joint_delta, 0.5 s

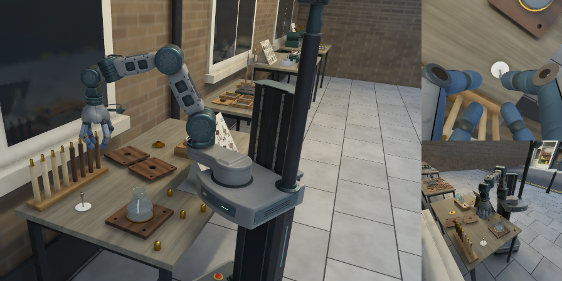R joints 82 -41 20 93 0 67 -52, 386 -425 281, 0 0 -100, 98 20 0, 40, tips 0 -29 158, 29 0 157, 0 29 157, -29 0 157. Torso joints 594. Base. Camera 868 791 835, -61 -69 -39, -77 64 6

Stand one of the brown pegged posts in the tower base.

R447638651295527472588501t500500500i501500500m500501500r500500500 B500500500
